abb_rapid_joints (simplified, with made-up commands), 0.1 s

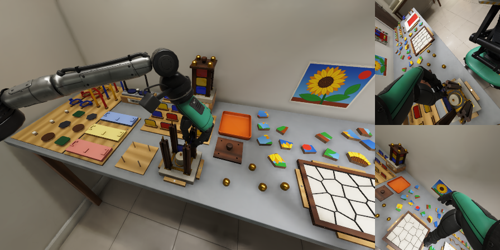R joints 128 80 -66 109 -87 104 -151, 408 -363 418, 1 0 -100, 100 -1 1, 96, tips 15 -12 123, 21 106 124, 4 106 125, -13 107 122, -28 104 102. L joints 98 42 -84 107 103 -75 -35, 439 53 140, 5 22 -97, 14 96 22, 1, tips 15 -38 124, 23 -53 125, 6 -53 125, -10 -43 56, -22 -42 51. Torso joints 209. Base. Head 9 33. Camera 160 14 463, 72 13 -68, 15 -99 -2
T_ROB_R: MoveAbsJ [127.6,80.4,-66.5,109.1,-87.0,104.2,-150.9], v10, fine, tool0;
T_ROB_R: g_MoveTo 96.0;
T_ROB_R: Set_thumb [14.9,-12.0,123.1];
T_ROB_R: Set_index [21.1,105.7,124.2];
T_ROB_R: Set_middle [4.0,106.3,125.3];
T_ROB_R: Set_ring [-12.5,106.7,121.6];
T_ROB_R: Set_little [-28.1,104.4,102.2];
T_ROB_L: MoveAbsJ [98.4,41.7,-83.9,107.1,103.1,-74.6,-34.6], v10, fine, tool0;
T_ROB_L: g_MoveTo 0.6;
T_ROB_L: Set_thumb [14.8,-37.8,124.5];
T_ROB_L: Set_index [23.2,-53.3,124.8];
T_ROB_L: Set_middle [6.5,-53.4,124.8];
T_ROB_L: Set_ring [-9.7,-43.1,56.3];
T_ROB_L: Set_little [-22.0,-41.6,51.1];
Set_torso [209.4];
Set_base [0.0,0.0,0.0];
Set_head [8.6,33.3];

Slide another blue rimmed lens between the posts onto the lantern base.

T_ROB_R: MoveAbsJ [127.8,80.2,-66.3,109.0,-87.0,104.5,-150.8], v10, fine, tool0;
T_ROB_L: MoveAbsJ [102.1,34.0,-89.9,105.4,96.2,-80.5,-28.0], v400, fine, tool0;
T_ROB_L: g_MoveTo 0.0;
T_ROB_L: Set_thumb [14.9,-45.7,122.2];
T_ROB_L: Set_index [23.2,-52.3,124.8];
T_ROB_L: Set_middle [6.5,-51.8,123.9];
T_ROB_L: Set_ring [-9.7,-42.1,57.3];
T_ROB_L: Set_little [-21.3,-41.2,51.3];
Set_torso [208.0];
Set_base [0.2,-0.1,0.0];
